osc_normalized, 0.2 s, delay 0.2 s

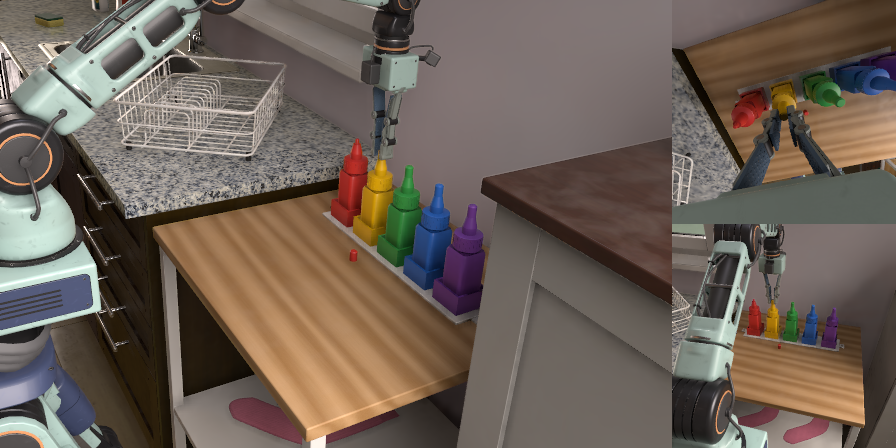R 674 50 198, -1 0 -100, 0 -100 0, 14. Base. Camera -85 -1015 700, 47 75 -46, 86 -51 5

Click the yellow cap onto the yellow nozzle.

[-0.002, -0.004, 0.000, 0.004, -0.015, 0.000, 0.61, 0.000, 0.000, 0.000]
